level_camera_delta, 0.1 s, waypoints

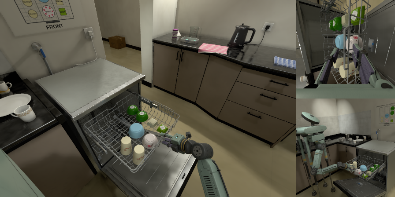R 96 656 439, -56 54 63, 43 84 -34, 41. Base. Head 32 39. Camera 1344, 0 63 78, 100 0 0

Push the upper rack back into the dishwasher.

R498501502500500500469 B500500500 E501499
